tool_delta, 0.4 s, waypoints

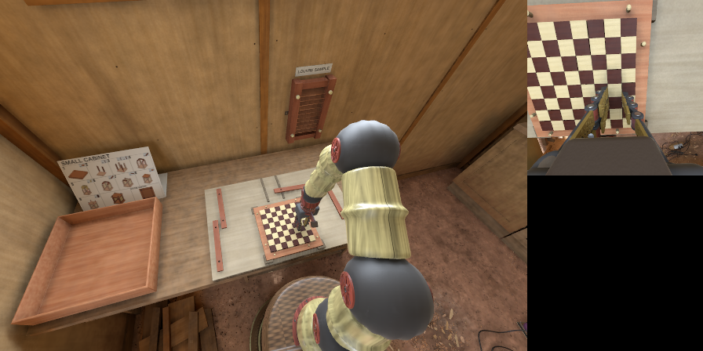R 189 910 433, 0 100 0, 97 0 25, 27. Base. Camera 970, 0 77 63, 100 0 0

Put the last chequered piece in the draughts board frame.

R500501499500500499515 B500499500
